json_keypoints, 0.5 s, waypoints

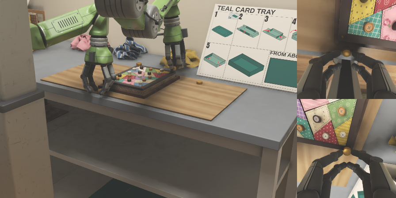R 627 -91 65, 4 -15 -99, 97 26 0, 18, tips 18 -15 147, 18 19 146, -18 7 146, -18 -6 146. L 348 63 23, -10 -2 -99, 14 -99 0, 27, tips 18 20 146, 18 -22 147, -18 -20 147, -18 21 146. Base. Camera -604 -762 476, 78 51 -37, 55 -84 0
{"right": {"points": [621.6, -73.3, 183.5, 608.3, -96.4, 64.9, 645.4, -86.5, 65.0], "thumb": [18.0, -15.4, 146.6], "index": [18.4, 19.0, 145.8], "middle": [-18.4, 7.1, 146.0], "ring": [-18.4, -6.5, 145.9]}, "left": {"points": [360.8, 65.2, 142.3, 351.6, 40.0, 23.0, 345.0, 86.3, 22.9], "thumb": [18.3, 20.3, 146.2], "index": [18.4, -22.5, 146.7], "middle": [-18.4, -20.4, 146.5], "ring": [-18.4, 21.5, 146.2]}, "base": [0.0, 0.0, 0.000]}

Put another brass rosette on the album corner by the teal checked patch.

{"right": {"points": [621.8, -73.3, 183.5, 615.7, -94.5, 65.0, 638.2, -88.4, 65.1], "thumb": [18.0, -12.2, 145.2], "index": [18.4, 16.0, 145.8], "middle": [-18.4, 5.1, 145.1], "ring": [-18.4, -4.2, 145.1]}, "left": {"points": [361.0, 65.5, 139.8, 350.2, 50.7, 20.6, 346.6, 75.7, 20.5], "thumb": [18.3, 12.9, 146.2], "index": [18.4, -15.8, 146.4], "middle": [-18.4, -11.4, 146.5], "ring": [-18.4, 14.2, 146.2]}}
